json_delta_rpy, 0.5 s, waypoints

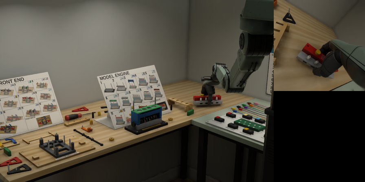R 707 -460 854, 1 -1 -100, 87 -50 1, 50, tips 20 21 149, 31 90 150, 9 90 150, -13 50 70. Base. Camera -873 1419 1648, 74 -61 -29, -64 -77 0

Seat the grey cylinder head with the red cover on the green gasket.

{"arm": {"position": {"x": -3.6, "y": 31.9, "z": 82.6}, "rotation": {"roll": -0.1, "pitch": -0.1, "yaw": 7.2}, "grip": 0.31, "thumb": {"thumb_x": 1.9, "thumb_y": 26.0, "thumb_z": -5.2}, "index": {"index_x": -1.2, "index_y": -12.5, "index_z": -2.1}, "middle": {"middle_x": -0.5, "middle_y": -12.6, "middle_z": -3.3}, "ring": {"ring_x": 0.0, "ring_y": 2.2, "ring_z": -3.1}}, "base": {"forward": -0.1, "left": 0.0, "turn_left": 0.0}}
